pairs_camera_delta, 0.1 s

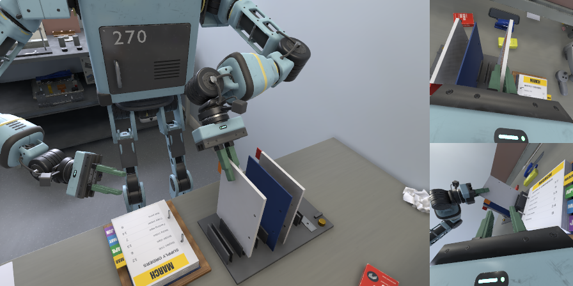R -239 98 669, 95 19 -23, -20 98 -5, 35. L 42 71 607, 32 95 -3, -86 27 -44, 7. Base. Camera 1385, 7 -79 -61

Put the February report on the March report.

R: position x=+12 y=-4 z=-32 rotation rx=-22.2 ry=-4.0 rz=+0.4 grip=+1 | L: position x=-1 y=-40 z=-32 rotation rx=-2.5 ry=-7.2 rz=+4.2 grip=-7 | base forward=+0 left=+0 turn_left=+0.0
